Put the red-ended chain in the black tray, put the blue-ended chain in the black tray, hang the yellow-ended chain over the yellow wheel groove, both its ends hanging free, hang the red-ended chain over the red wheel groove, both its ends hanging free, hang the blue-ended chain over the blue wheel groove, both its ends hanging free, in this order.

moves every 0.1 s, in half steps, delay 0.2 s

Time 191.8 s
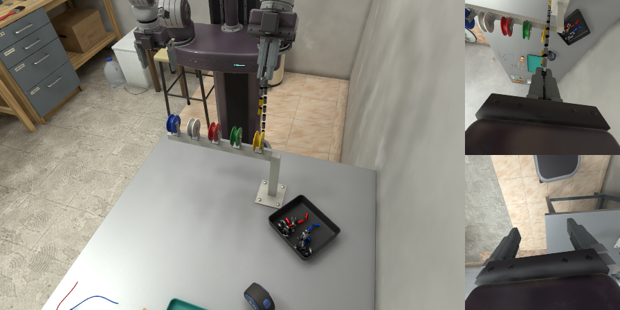C548 R433631470500600501598500479094e441530523 L513592387483585450594500467007e531532484

hold
hold
hold
hold
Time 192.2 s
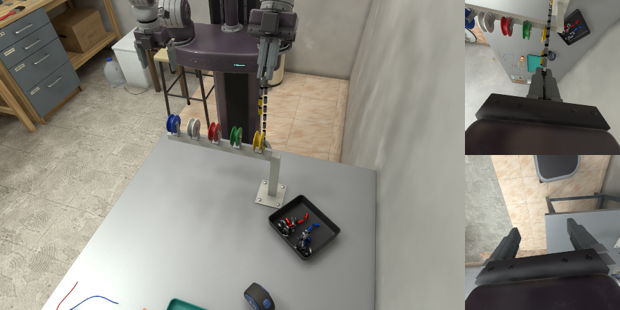C548 R433631470500600501598500479094e441530523 L513592387483585450594500467007e531532484

hold
hold
hold
hold
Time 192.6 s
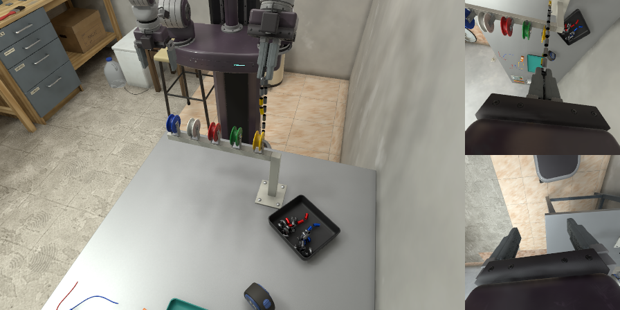C548 R433631470500600501598500479094e441530523 L513592387483585450594500467007e531532484

hold
hold
hold
hold
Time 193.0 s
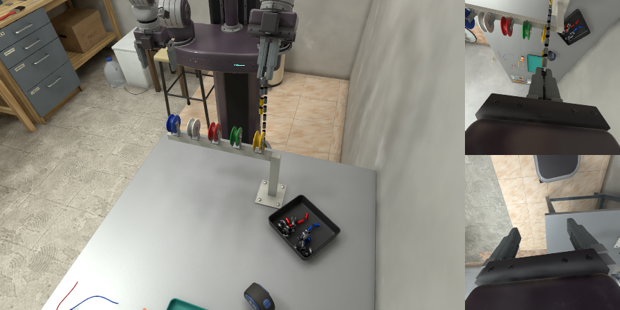C548 R433631470500600501598500479094e441530523 L513592387483585450594500467007e531532484

hold
hold
hold
hold
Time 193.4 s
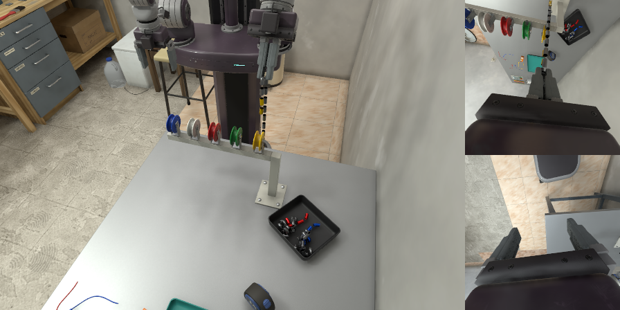C548 R433631470500600501598500479094e441530523 L513592387483585450594500467007e531532484

hold
hold
hold
hold
